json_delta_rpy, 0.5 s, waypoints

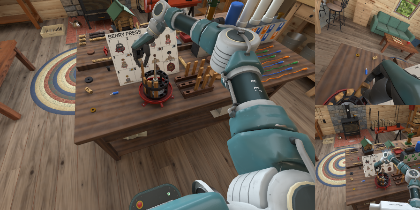R 646 -105 230, -24 6 -97, 25 97 0, 1, tips 16 35 124, 16 57 125, 7 45 63, -10 43 56, -22 42 51. Base. Camera 124 -24 631, 55 -17 -82, -29 -96 0

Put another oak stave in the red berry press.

{"arm": {"position": {"x": 0.6, "y": -0.9, "z": -59.4}, "rotation": {"roll": 0.3, "pitch": -0.2, "yaw": -0.3}, "grip": 0.00, "thumb": {"thumb_x": 0.0, "thumb_y": 3.0, "thumb_z": -1.0}, "index": {"index_x": 0.0, "index_y": -3.0, "index_z": -1.0}, "ring": {"ring_x": -0.2, "ring_y": 0.3, "ring_z": -0.5}, "little": {"little_x": 0.5, "little_y": -0.1, "little_z": 0.1}}, "base": {"forward": 0.0, "left": 0.1, "turn_left": 0.0}}
